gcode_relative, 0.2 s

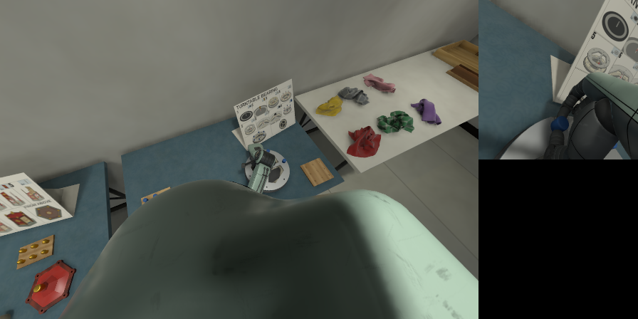R 451 -312 822, 3 -1 -100, 94 -33 3, 9, tips 23 36 127, 25 74 129, 8 54 76, -14 52 68. Base. Camera 86 -30 1678, 41 -22 -89, -47 -88 0

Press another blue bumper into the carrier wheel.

G91 G1 X0.0 Y-0.5 Z11.8 A0.0 B0.0 C0.0 S13.3
M100 (thumb) 1.0 -4.0 0.8
M100 (index) 0.0 4.4 0.6
